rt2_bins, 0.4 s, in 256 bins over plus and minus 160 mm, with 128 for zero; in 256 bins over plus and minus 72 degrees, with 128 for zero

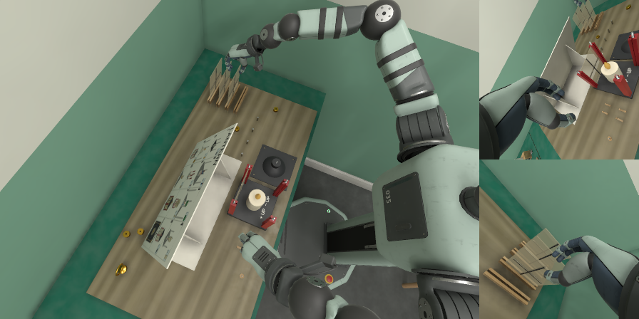R 589 -484 184, 2 0 -100, 97 -25 2, 28, tips 13 19 105, 20 59 105, 5 59 106, -8 34 55. L 455 139 290, 1 0 -100, -78 63 0, 39, tips 13 -14 104, 20 -66 105, 6 -66 105, -8 -34 55. Base. Camera 540 168 880, -2 -39 -92, -99 -14 8

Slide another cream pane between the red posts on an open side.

0 128 129 127 128 128 128 165 128 128 128 128 128 128 128 128 128 128 128 128 128 128 128 128 128 128 130 128 128 128 128 128 128 128 128 128 128 128 128 128 128 128
